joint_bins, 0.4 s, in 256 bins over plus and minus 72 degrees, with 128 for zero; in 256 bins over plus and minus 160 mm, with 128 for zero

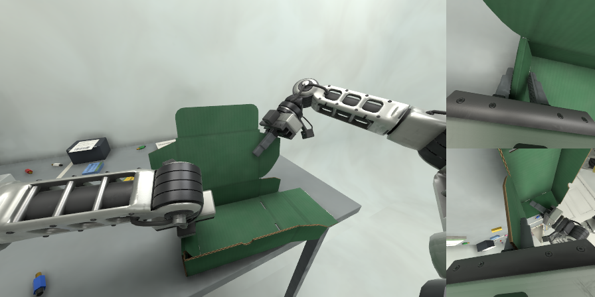R joints 114 72 -101 91 -40 86 -54, 420 -281 165, -1 71 -70, -97 17 19, 3. L joints 89 6 -87 111 -118 96 -86, 386 -64 36, 47 -7 -88, -16 -99 -1, 29. Torso joints 305. Base. Head -25 27. Camera 121 -38 358, 81 -38 -45, -42 -91 0

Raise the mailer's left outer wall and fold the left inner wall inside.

128 128 128 128 128 128 128 0 128 129 128 129 128 128 128 38 128 128 128 128 128 128
